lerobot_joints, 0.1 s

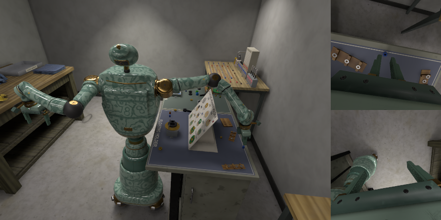R joints 92 -13 75 117 38 131 28, 320 -476 224, 0 0 -100, 0 -100 0, 110. L joints 53 110 -94 73 124 -54 -117, 137 781 58, 0 19 -98, 100 -3 -1, 24. Torso joints 383. Base. Camera 1097 359 849, -85 -9 -52, -12 99 1
{"right_j1.pos": 92.0, "right_j2.pos": -12.8, "right_j3.pos": 74.8, "right_j4.pos": 117.2, "right_j5.pos": 37.9, "right_j6.pos": 131.4, "right_j7.pos": 27.5, "right_grip.pos": 100, "left_j1.pos": 53.5, "left_j2.pos": 110.0, "left_j3.pos": -94.2, "left_j4.pos": 73.5, "left_j5.pos": 124.0, "left_j6.pos": -54.4, "left_j7.pos": -117.3, "left_grip.pos": 22, "t1.pos": 382.6, "forward.pos": 0.0, "left.pos": 0.0, "turn_left.pos": 0.0}

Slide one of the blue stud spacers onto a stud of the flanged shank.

{"right_j1.pos": 92.0, "right_j2.pos": -12.8, "right_j3.pos": 74.8, "right_j4.pos": 117.2, "right_j5.pos": 37.9, "right_j6.pos": 131.4, "right_j7.pos": 27.5, "right_grip.pos": 100, "left_j1.pos": 53.4, "left_j2.pos": 109.2, "left_j3.pos": -95.5, "left_j4.pos": 73.2, "left_j5.pos": 123.5, "left_j6.pos": -52.6, "left_j7.pos": -117.5, "left_grip.pos": 22, "t1.pos": 382.7, "forward.pos": 0.2, "left.pos": 0.1, "turn_left.pos": 0.0}
